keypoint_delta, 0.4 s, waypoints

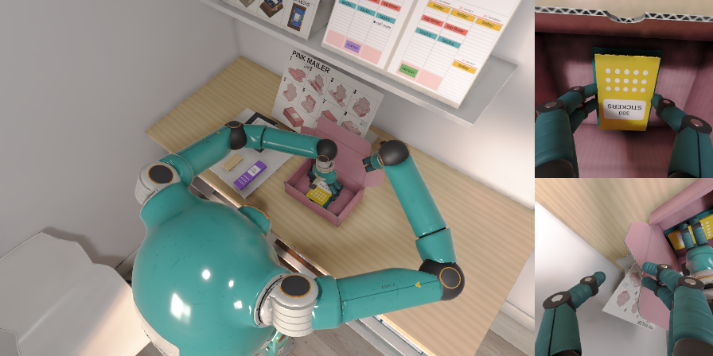R 267 936 652, 13 84 52, -95 25 -17, 50, tips 0 -34 145, 12 33 147, -12 33 147. L 97 1158 690, 0 100 -1, -75 1 66, 70, tips 0 46 146, 12 -42 146, -12 -42 146. Base. Camera 1190, -8 84 54, 100 9 0

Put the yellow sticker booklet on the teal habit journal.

R500500500505499501496502499t500500500i500500500m500500500 L500500500495499505506499494t500504500i500496500m500496500 B500500500
